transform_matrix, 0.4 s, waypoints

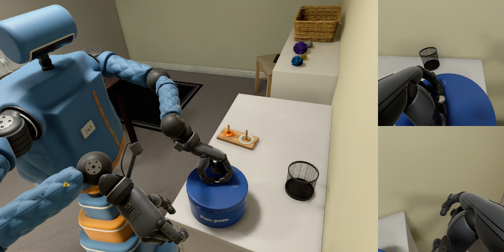R 545 -371 192, 52 33 -79, 53 -85 0, 30, tips 18 15 108, 27 78 109, 6 44 75, -13 40 67. L 605 -169 99, 13 -42 -90, -94 -35 3, 5, tips 18 -31 107, 25 -61 109, 6 -45 63, -14 -43 56. Camera 690 -665 703, -23 77 -60, 97 20 -12
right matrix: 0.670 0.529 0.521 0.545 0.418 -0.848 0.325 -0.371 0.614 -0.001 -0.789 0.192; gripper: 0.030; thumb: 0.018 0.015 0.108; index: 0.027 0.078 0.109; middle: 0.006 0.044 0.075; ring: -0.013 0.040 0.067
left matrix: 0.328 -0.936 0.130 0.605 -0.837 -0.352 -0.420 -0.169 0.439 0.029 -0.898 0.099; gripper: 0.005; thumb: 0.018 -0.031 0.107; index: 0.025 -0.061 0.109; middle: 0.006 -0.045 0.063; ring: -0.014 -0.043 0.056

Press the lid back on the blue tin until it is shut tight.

right index: 0.026 0.078 0.109; middle: 0.006 0.044 0.074
left matrix: 0.311 -0.936 0.167 0.604 -0.855 -0.352 -0.381 -0.171 0.416 -0.024 -0.909 0.086; gripper: 0.000; thumb: 0.020 -0.041 0.104; index: 0.024 -0.052 0.105; ring: -0.013 -0.042 0.057
